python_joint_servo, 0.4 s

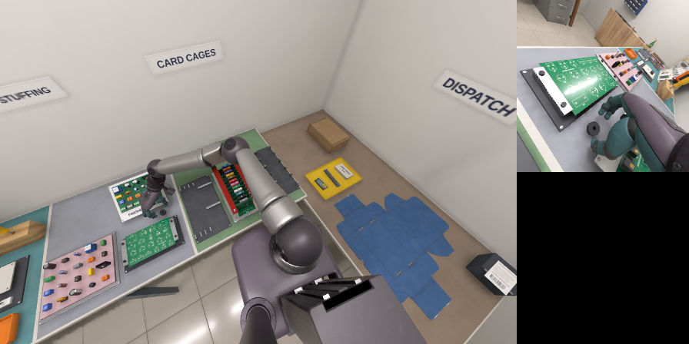R joints -11 91 68 60 -42 52 -70, 451 468 35, 0 0 -100, -51 86 0, 46, tips 14 16 124, 24 77 125, 6 77 125, -10 40 66, -22 39 60. Torso joints 804. Base. Camera 9 131 821, 52 -19 -84, -34 -94 0
arm.servo_j([-0.191, 1.582, 1.187, 1.048, -0.738, 0.902, -1.222])
arm.gripper.move(0.046)
arm.move_thumb(0.014, 0.016, 0.124)
arm.move_index(0.024, 0.077, 0.125)
arm.move_middle(0.006, 0.077, 0.125)
arm.move_ring(-0.010, 0.040, 0.066)
arm.move_little(-0.022, 0.039, 0.060)
torso.move(0.804)
base.move(0.000, 0.000, 0.000)

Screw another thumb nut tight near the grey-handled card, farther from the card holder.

arm.servo_j([-0.202, 1.625, 1.171, 1.022, -0.742, 0.881, -1.252])
arm.gripper.move(0.034)
arm.move_thumb(0.015, 0.024, 0.124)
arm.move_index(0.024, 0.069, 0.125)
arm.move_middle(0.006, 0.069, 0.125)
arm.move_little(-0.021, 0.039, 0.060)
